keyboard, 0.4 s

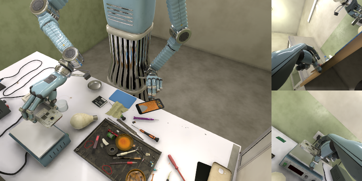R -342 534 385, -15 95 -27, -52 -30 -80, 75, tips 17 40 127, 25 132 128, 7 132 127, -10 64 58, -22 63 51. L 95 663 592, 0 57 -82, 0 82 57, 37, tips 16 -62 127, 26 -116 128, 7 -116 128, -10 -64 71, -21 -61 63. Camera 679, 1 72 69, 100 -2 0

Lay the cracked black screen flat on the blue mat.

R> x15 L> d3 f8 s9
